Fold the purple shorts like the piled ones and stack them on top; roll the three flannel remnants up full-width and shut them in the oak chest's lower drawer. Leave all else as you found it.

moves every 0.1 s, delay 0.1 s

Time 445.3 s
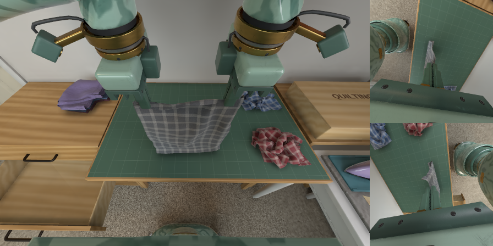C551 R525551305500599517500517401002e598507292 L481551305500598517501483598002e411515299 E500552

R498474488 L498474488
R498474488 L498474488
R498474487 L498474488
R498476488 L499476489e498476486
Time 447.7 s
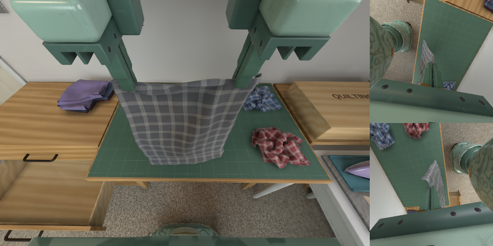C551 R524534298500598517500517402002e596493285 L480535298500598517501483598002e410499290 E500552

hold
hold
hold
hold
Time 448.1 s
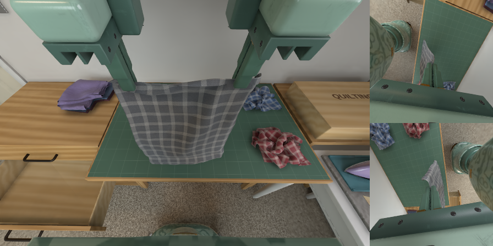C551 R524534298500598517500517402002e596493285 L480535298500598517501483598002e410499290 E500552

hold
hold
hold
R500505488501500500500 L499504488502500500500
R500509475503500500500 L499509475503500500500
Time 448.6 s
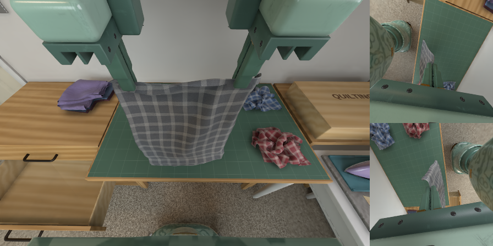C551 R524534298500598517500517402002e596493285 L480535298500598517501483598002e410499290 E500552

R500511468504501500500 L499512468504500500500
R501512470503501500500 L499512470
R501518482500500500500 L500518482
R500525493498500500500 L500524493498500500500
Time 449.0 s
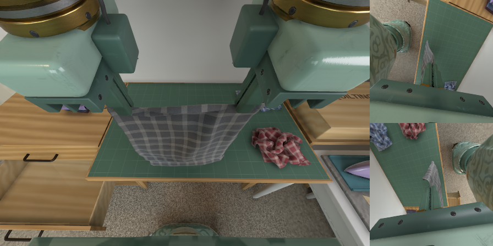C551 R524539287500597522499522403002e596491283 L479539287500597522501478597002e409496289 E500552

R500528499497500500500e498518515 L500528498497500500500
R500528499497500500500 L499528499497500500500
R499527498497500500500 L500527498497500500500e501522513
R500528498497500500500 L500527497497500500500e502523513
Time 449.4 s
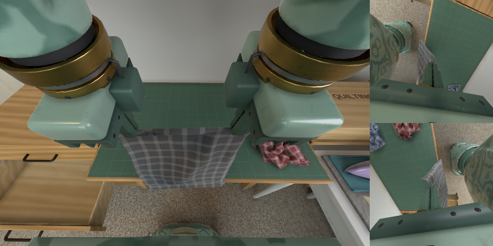C551 R524550284500598519499519402002e596497287 L479550285500598519501481598002e409502292 E500552

R500528499497500500500 L500528498497500500500
R500527500497500500500 L500527500
R500525507500500500500 L500525507
R500522515503500500500 L500522515502501500500
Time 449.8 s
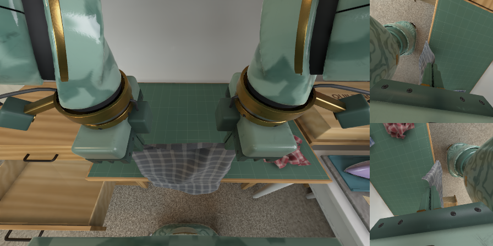C551 R524562284500599514500514401002e595505293 L479562285500599515500485599002e410512297 E500552

R501521520504500500500 L500522520503501500500
R500521521504500500500 L499521520504500500500
R500521521504500500500 L500521520504500500500e497526505
R500521521504500500500 L500521520504500500500
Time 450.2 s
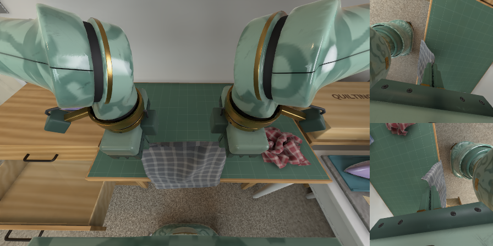C551 R524572292500598518500518402002e595513296 L479572292500598518501482598002e409521299 E500552

R501521521504501500500 L500521521505500500500
R501521520504500500500 L500520520505500500500
R500521520504500500500e502526505 L500521520504500500500
R500521520504500500500 L500521520504500500500
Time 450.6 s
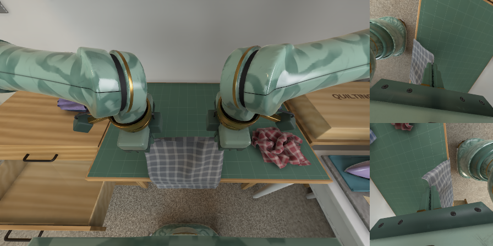C551 R524581300500597523500523403002e596522298 L479581301500597523501477597002e408531301 E500552

R500521521504500500500 L500521521504500500500
R500520521505500500500 L500520521505500499500
R500518522506500500500 L500519521505501499500
R501517524506500500500 L500517524506500500500e499524497
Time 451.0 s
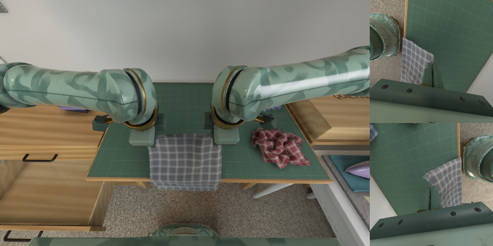C551 R524589309500596528500528404002e596532299 L479589309500596528500472596002e407541300 E500552

R501517525506500500500 L500517525507500500500e500524496
R501516525507500500500 L501516525507500500500e500522496
R500516525507500500500 L500516525507500500500e500522495
R500516526507500500500 L500516526507500500500e500521495
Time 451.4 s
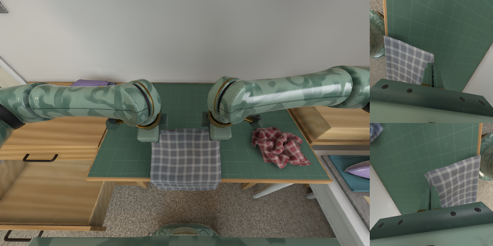C551 R524597319500593536500536407002e597540299 L479597320500593536501464593002e407551299 E500552

R500516526507500501500 L500516525507500500500
R500516525507500501500 L500516525507500499500
R501515525507500500500 L501515525507501499500
R500515525507500500500 L500515525507501500500
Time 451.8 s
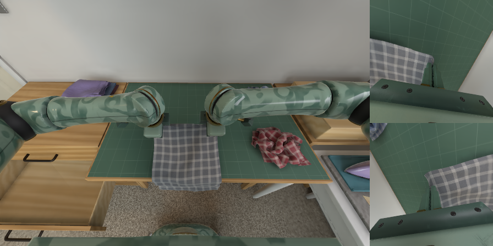C551 R524605330500590544500544410002e597548299 L479605331500590544500456590002e408559297 E500552

R500516525507500500500 L500515525507500500500
R500516525507500500500 L501516526507500500500
R501515525507500500500 L501516526507500499500
R501515526507500501500 L500515525507500499500
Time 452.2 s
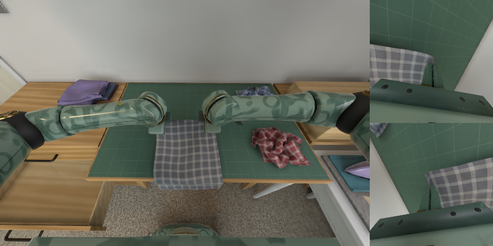C551 R525612341500585552500552415002e595554298 L479612341500585552501448585002e409565296 E500552

R500513527508500501500 L500513527508500499500
R500511529509500500500 L501511529509500500500
R500510530510500500500 L501510530510500500500
R500510530510500500500 L501510529510500500500
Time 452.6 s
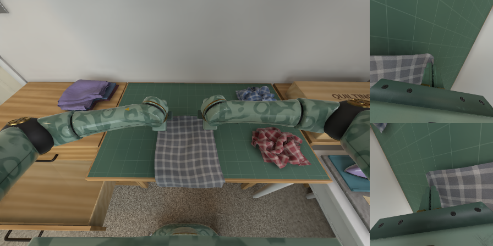C551 R525618352500579561500561421002e593559298 L479618353500579561501439579002e411569295 E500552

R500510529510500500500 L500509530510501499500
R500509529510500500500 L501509530510501499500
R500509530509500501500 L500510530510500499500
R500509528509500501500 L501509527509500500500e512503504
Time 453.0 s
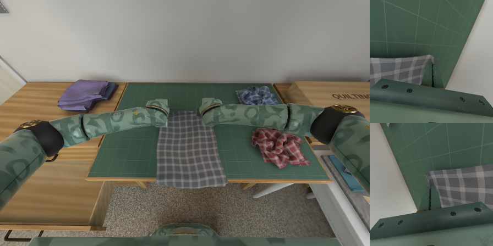C551 R525623365501571571500571429002e589564298 L479623365501571571501429571002e415572295 E500552

R500505518 L501504517506500500500
R500501506503500500500
L500498500
hold
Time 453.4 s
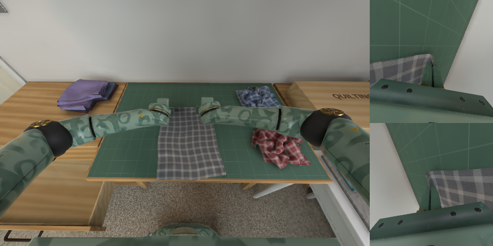C551 R525625372500565576500576435002e586566298 L479625373500565576501424565002e418573295 E500552

R500499500 L500500500
hold
R500498500
Re499496502
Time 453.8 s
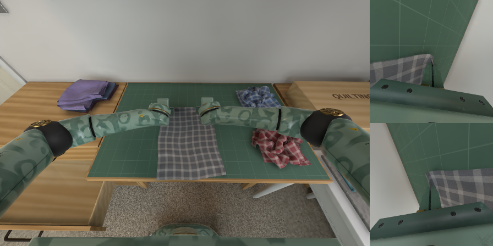C551 R525625372500564576500576436002e586566298 L479625373500564576501424564002e418573296 E500552

hold
hold
R500502494502500500500 L500501494502500500500
R500504488504500500500 L500503488504500500500
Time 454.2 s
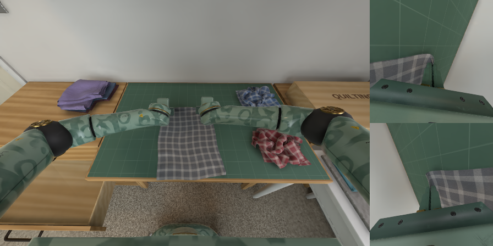C551 R525625372500564576500576436002e586565299 L479625373500565576501424564002e418573296 E500552

R500506484 L500505484
R500506485 L500506484
R500504490 L500504490
hold
